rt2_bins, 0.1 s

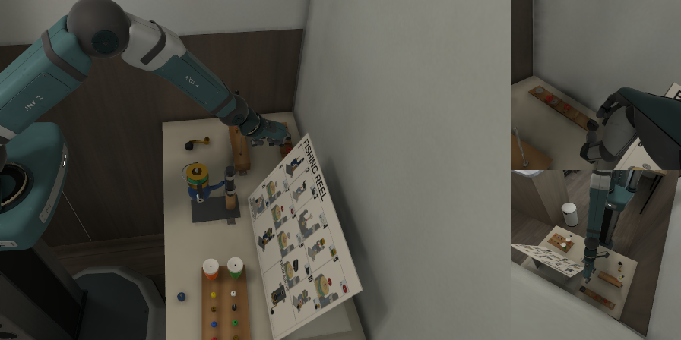R 652 258 144, -3 24 -97, 100 6 -2, 18, tips 17 23 106, 17 70 107, 7 43 74. Base. Camera 529 -512 973, 7 63 -77, 100 -7 4

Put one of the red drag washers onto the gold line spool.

0 142 138 116 130 128 127 219 128 128 128 128 128 128 128 128 128 128 128 128
